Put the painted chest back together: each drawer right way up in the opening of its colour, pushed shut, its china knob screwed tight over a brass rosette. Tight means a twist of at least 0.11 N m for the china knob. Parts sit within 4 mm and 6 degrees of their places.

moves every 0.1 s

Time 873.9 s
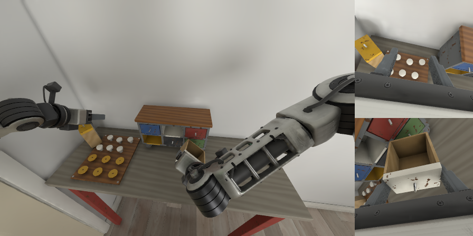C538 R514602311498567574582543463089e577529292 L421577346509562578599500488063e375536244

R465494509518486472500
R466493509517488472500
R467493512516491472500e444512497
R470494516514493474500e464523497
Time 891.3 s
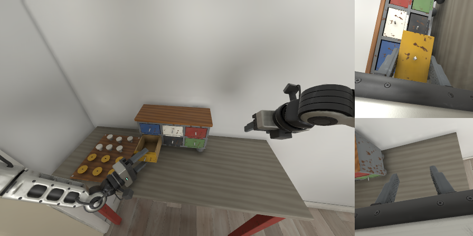C538 R574577326507583556599500489062e624515250 L472614327565498576500600503056e391559278

L500499504
L500500502
hold
hold
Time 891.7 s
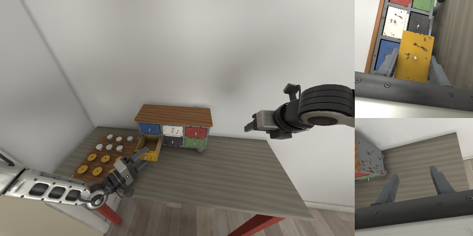C538 R574577326507583556599500489062e624515250 L472614329565498576499600503056e391559278

L501500509
L502500519
L503500528
L504501532
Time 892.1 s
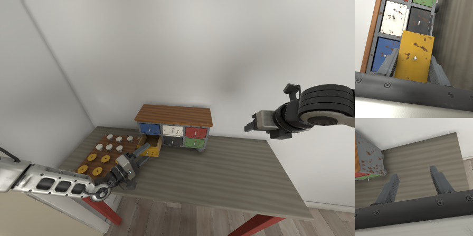C538 R574577326507583556599500489062e624515250 L473614336565498576500600503056e393559280

L503500529e510499513
L502500522
L501500513
L501500505500500500510
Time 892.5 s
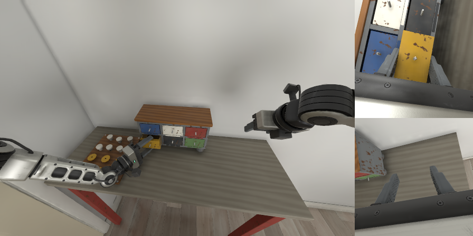C538 R574577326507583556599500489062e624515250 L474614345565498576499600503056e396559285

L500500501501500500507
L500500500
L500500499500500500500
L500500498
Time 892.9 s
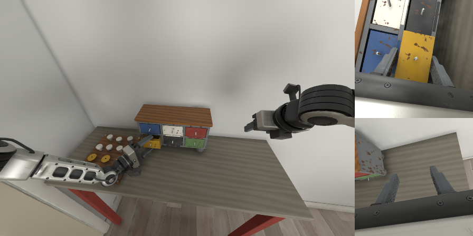C538 R574577326507583556599500489062e624515250 L474614346565498576500600503063e397560285

L499500492
L498500485
L498500482
L498500484
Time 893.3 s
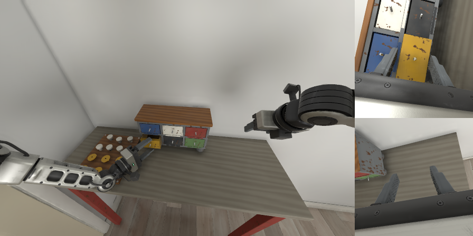C538 R574577326507583556599500489062e624515250 L474614340565498576499600503063e395560283

L499500490
hold
L500500499
L500500500500500500463
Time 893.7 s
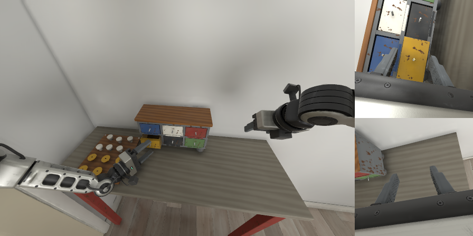C538 R574577326507583556599500489062e624515250 L474614338565498576500600503063e394560282

hold
hold
hold
L500500501
L501500509
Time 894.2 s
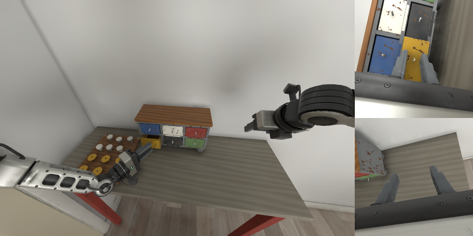C538 R574577326507583556599500489062e624515250 L473614338565498576499600503026e394560282

L502500517
L502500521
L502500520
L502500514
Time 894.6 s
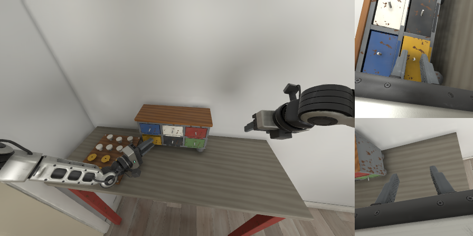C538 R574577326507583556599500489062e624515250 L474614346565498576500600503026e396560284

L501500507
hold
hold
hold
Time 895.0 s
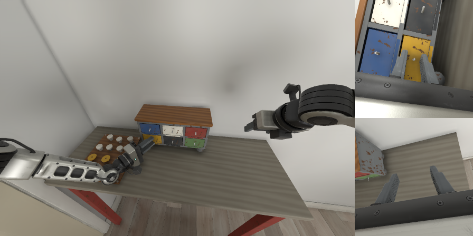C538 R574577326507583556599500489062e624515250 L475614347565498576499600503026e397560285

L499500493
L497500484498499499500e494495496
L493500477489498496500
L489500476480495492500
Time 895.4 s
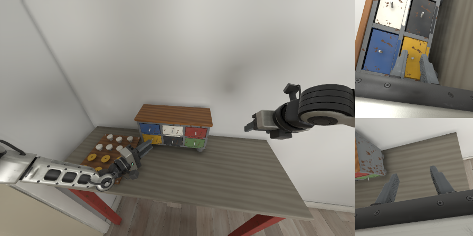C538 R574577326507583556599500489062e624515250 L472614340563504577504600492026e394558283

L486501481473492488500
L485501490470490487500
L484501496469489487500
L484502496468487487500
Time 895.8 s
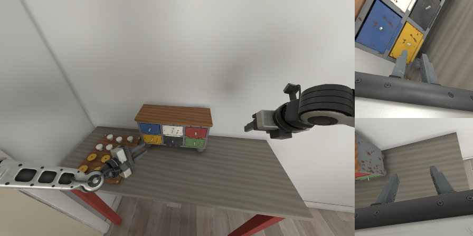C538 R574577326507583556599500489062e624515250 L466614336554528580526584453026e387551275

L484502496468486487500
L484502496469485488500
L483502497470483490500
L483502497471482491524e496481497
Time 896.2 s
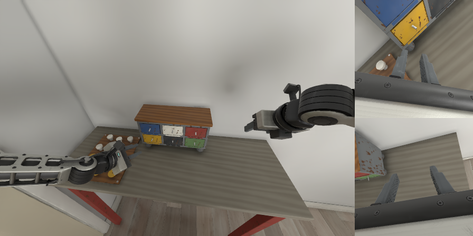C538 R574577326507583556599500489062e624515250 L459615334543555572552550431026e382544269

L484502497472481492500e498479502
Re500500500 L484502497473480493500e500482503
L483502496473479495500
L481502495472477496500
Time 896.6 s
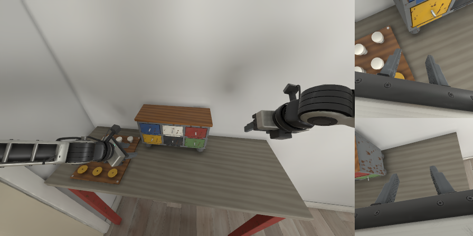C538 R574577326507583556599500489062e624515250 L452615333530577556576517437050e382537270

L481502495472476497500e502494505
L481502495472475498500e502500506
L482502493472474500500e504499511
L482501493473474502500
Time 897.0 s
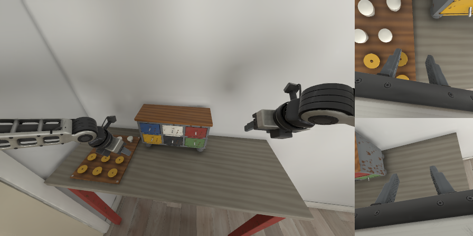C538 R574577326507582556599500489062e624515250 L443616331515595529594496467050e383535273

L482502493475474505500
L483503494477475506500
L487506495483481506500
L491510496490489505500
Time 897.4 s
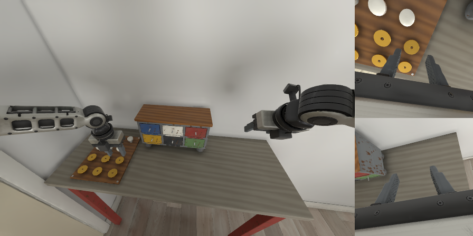C538 R574577326507583556599500489062e624515250 L437617329503600504600497498050e388534280

L495509498495495503500
hold
hold
L500506500
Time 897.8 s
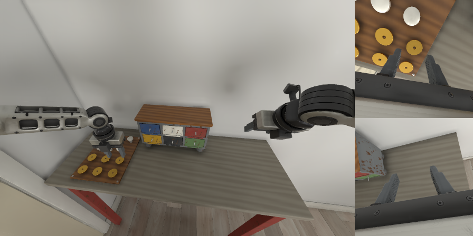C538 R574577326507583556599500489062e624515250 L436620328500600500600500502050e390534283

L500513501
L500519501
L500520502
L500516501
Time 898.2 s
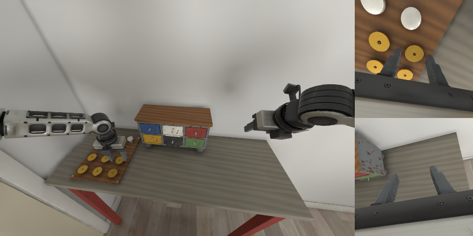C538 R574577326507583556599500489062e624515250 L436628329500600500600500502050e391536285

L500510501
L500505500
L500502500
L500501500
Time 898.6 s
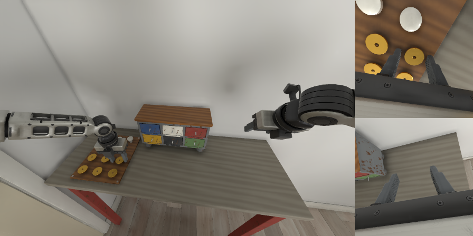C538 R574577326507583556599500489062e624515250 L436630329500600500600500502050e392538285

L500500500500499500478
hold
L500500500
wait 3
L500492500e498493499
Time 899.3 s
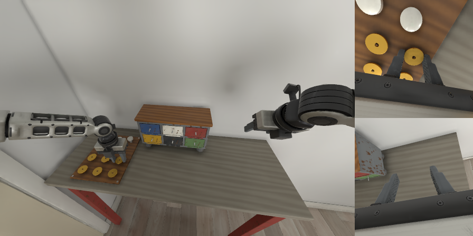C538 R574577326507583556599500489062e624515250 L436630329500600500600500503036e392538285

L502483500502500499500
L508473503511500499500
L516468505521500498500
L523471507529500497500
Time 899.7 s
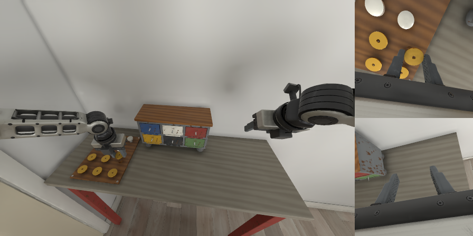C538 R574577326507583556599500489062e624515250 L439619330502599516600498503036e388534280

L526478508533500496500
L527483508533501496500
L527483508534501496500
L526483508534500496500
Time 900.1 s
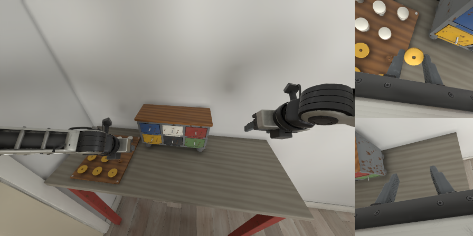C538 R574577326507583556599500489062e624515250 L451611333506580560600492499036e386538277

L526482508534500496500
L527481508535500496500
L529480508536500495500
L529479510536501495500
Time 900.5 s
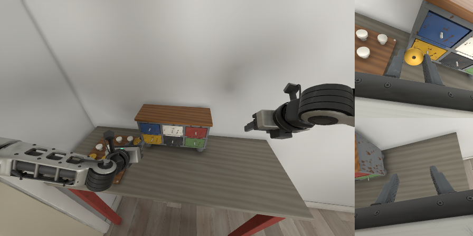C538 R574577326507583556599500489062e624515250 L462603336510540591599488495036e392549284

L528480512535501496500
L522484514528500497500
L514490516516500498500
L506495514506500499500
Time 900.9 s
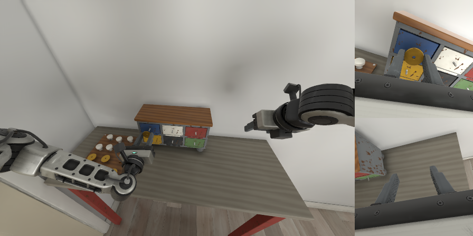C538 R574577326507583556599500489062e624515250 L471597341511503599598486489036e403559291

L502499507
hold
hold
hold
L500500501
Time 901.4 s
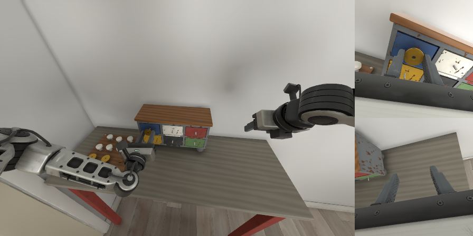C538 R574577326507583556599500489062e624515250 L472597344512500599598486489036e404559292

L500500503
L500500505501500500500
L500500506
L501500506
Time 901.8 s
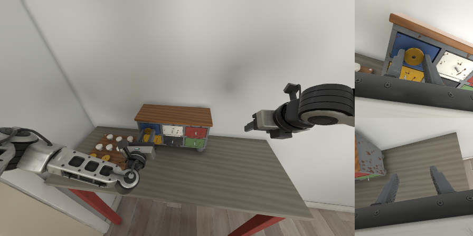C538 R574577326507583556599500489062e624515250 L472597346512500599598486489036e404559292

L501500505
L501500505
L501500506
L500499505
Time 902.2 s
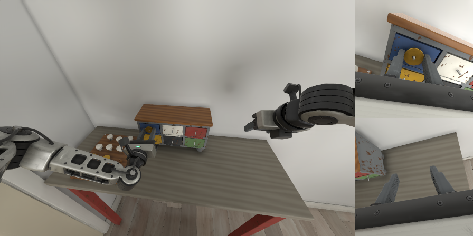C538 R574577326507583556599500489062e624515250 L472597348511500599598486489036e405559293

hold
L500500500
L500500500
hold
L500500500500500500514
hold
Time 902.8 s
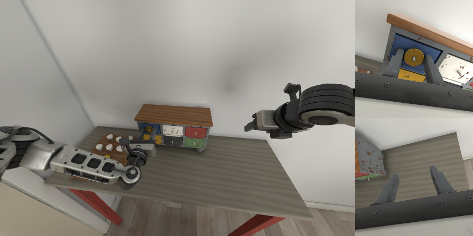C538 R574577326507583556599500489062e624515250 L472597348511500599598486489051e405559293

hold
hold
L500500497
L499500490
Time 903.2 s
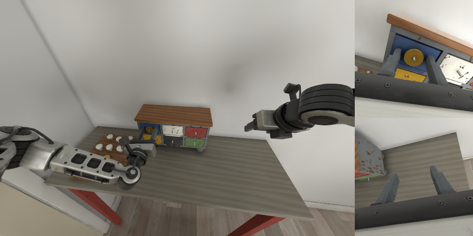C538 R574577326507583556599500489062e624515250 L472597348511500599598486489050e405559293

L495502482498500498500
L490504475494500495500
L484507477487500490500
L477511489479499483500
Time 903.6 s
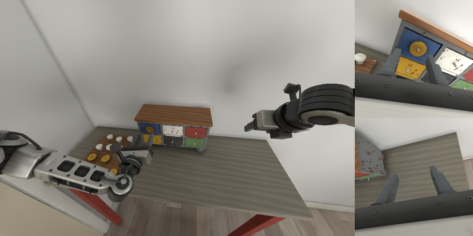C538 R574577326507583556599500489062e624515250 L468598339512509599597477490050e399558288

L474514500475497479500e471475477
L473515505473494478500e474473477
L473515506472492478500
L474514507472490479500
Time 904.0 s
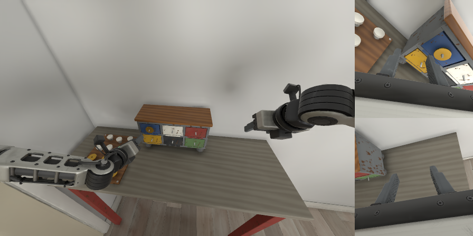C538 R574577326507583556599500489062e624515250 L457605340513542590584448513050e387548278

L474513508473488481500
L475513509473486482500
L477513510473484483494
L479511511472482485500
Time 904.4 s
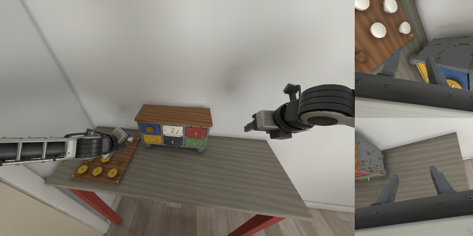C538 R574577326507583556599500489062e624515250 L446610344512571569562440551044e383542272

L481510512472481487500
L485509514473479489500
L489508515473478492500
L493505516473477495500e525494536
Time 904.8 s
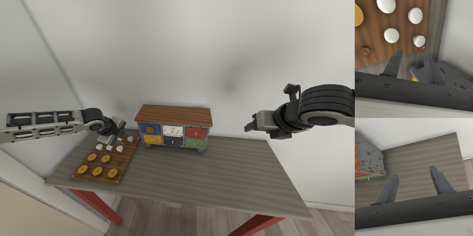C538 R574577326507583556599500489062e624515250 L440614350509589544535456582044e388539280

L497504517473476498500
L500504519475477501500
L503506516479481502500
L503509511487488502500
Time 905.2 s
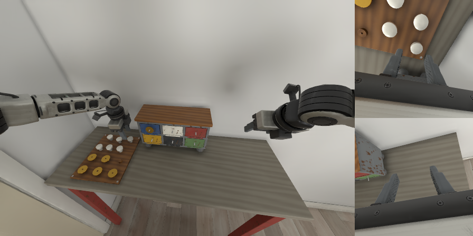C538 R574577326507583556599500489062e624515250 L439616358502600509504491599044e403539296

L501510505494493502500
L499506502498497501500
hold
hold
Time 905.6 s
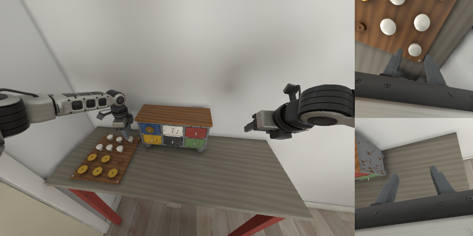C538 R574577326507583556599500489062e624515250 L439619360500600500495500600044e407541299

hold
L500506500
L500512501
L500518502
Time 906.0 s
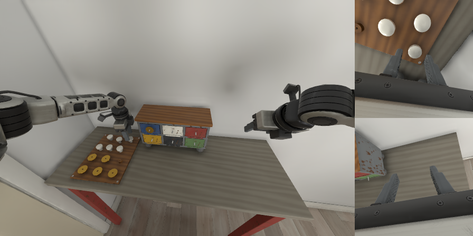C538 R574577326507583556599500489062e624515250 L439622360500600500495500600044e408542299

L500520502
L500517501
L500510500
L500505500
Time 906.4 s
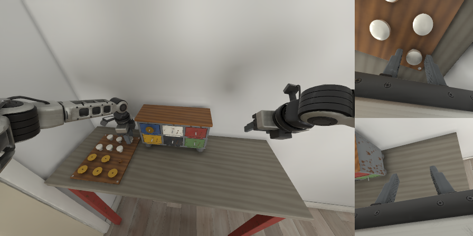C538 R574577326507583556599500489062e624515250 L439628360500600500495500600044e410545300

hold
L500501500
L500500500500500500477
L500500500
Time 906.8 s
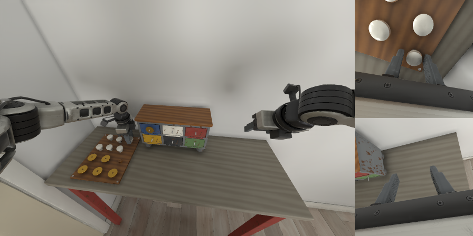C538 R574577326507583556599500489062e624515250 L439628360500600500495500600029e410546300

hold
hold
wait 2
L500491500
L500482499502498500500
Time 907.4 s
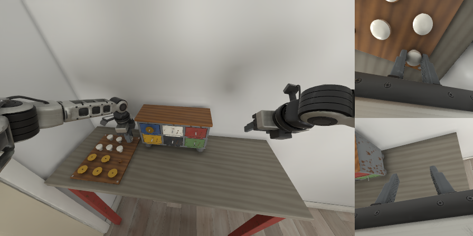C538 R574577326507583556599500489062e624515250 L439627360500600500495500600029e410545300

L502474493509491498500e475481484
L505472485517483494500
L508476480522477491500
L511483478524474489500
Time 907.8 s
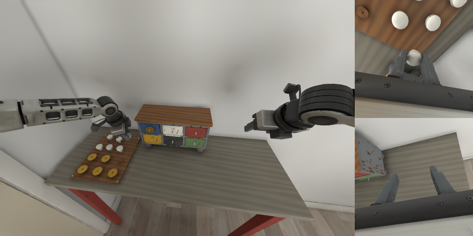C538 R574577326507583556599500489062e624515250 L442615354505596528467475591029e396538290

L515487478524474487500
L518488479523475484500
L519487480523476482500
L519487481524477480500
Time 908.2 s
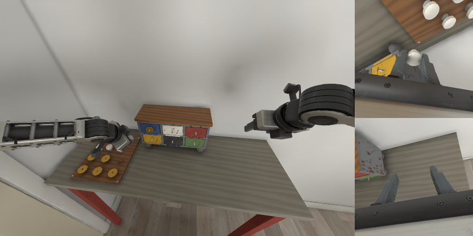C538 R574577326507583556599500489062e624515250 L449610345509578561431460561029e386541277

L519488483524478478500
L520487485524480476500
L522486487523483474500
L523486488523486472500
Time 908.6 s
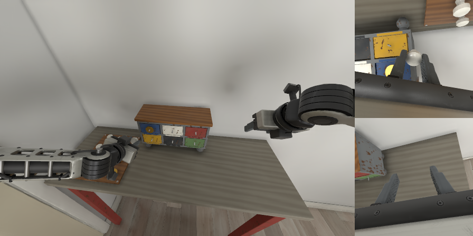C538 R574577326507583556599500489062e624515250 L458605338511549586407476526029e386549275

L523486490524488471500e513528509
L523485493524490471500
L524485497522493471500
L523487501520495473500
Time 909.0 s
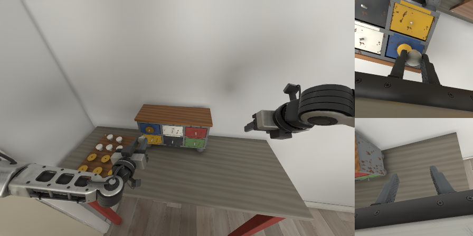C538 R574577326507583556599500489062e624515250 L467599335512513598401512511029e393563278

L517491509515497481500
L510495514508499490500
L505498511503501496500
L502499504
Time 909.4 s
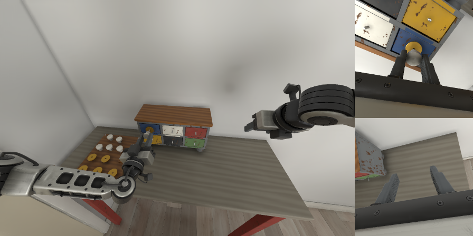C538 R574577326507583556599500489062e624515250 L471597340512500599404525511029e399569281

L500499500500500500500
hold
hold
hold
L501501502
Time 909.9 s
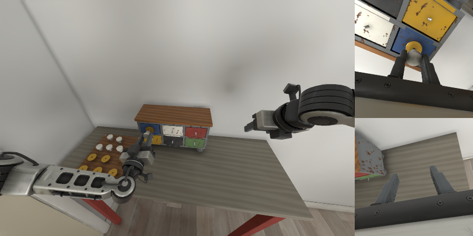C538 R574577326507583556599500489062e624515250 L471597340512500599404525511029e399569281

L501501504
L501500505e502497504
L500500506
L500500506
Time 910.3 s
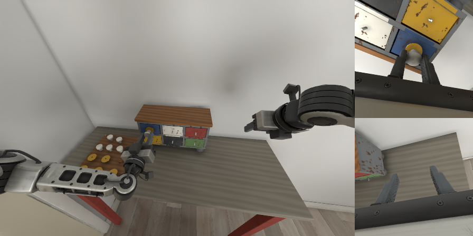C538 R574578326507583556599500489062e624515250 L472597342512500599404525511029e399568282

L501500506
L501499505
L500500503
L500500501
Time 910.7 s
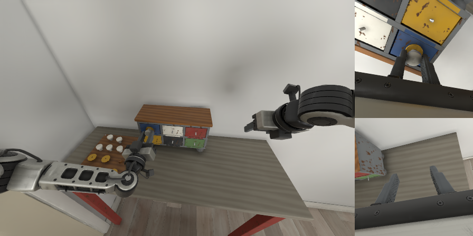C538 R574578326507583556599500489062e624515250 L472597344512500599404525511029e400568283

hold
hold
hold
L500500500503500525500
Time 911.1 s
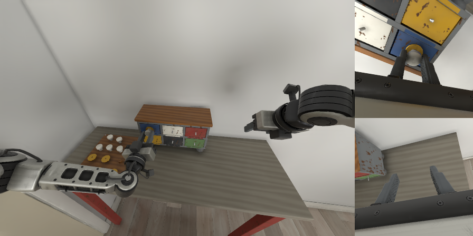C538 R574578326507583556599500489062e624515250 L472597344512500599404525511029e400568283

L500500500506500549500e503492509
L500500501507500559500
L500500501507500559500e505490512
L500500500507500559500
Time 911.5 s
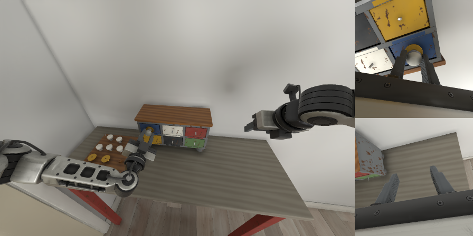C538 R574577326507583556599500489062e624515250 L472597344512500599415448510029e401565287

L500500500507500560500e505489511
L500500500507500560500
L500500501507500560500e508489512
L500500501507500560500
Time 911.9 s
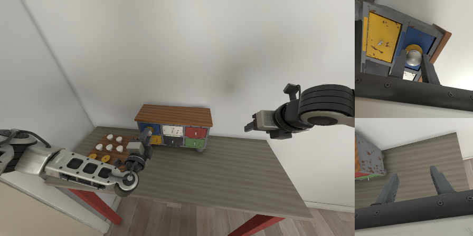C538 R574577326507583556599500489062e624515250 L472597344512500599487401502029e404560291

L500500500507500560500
L500500500507500559500
L500500501507500559500e502498502
L500500501507500560500e500501499
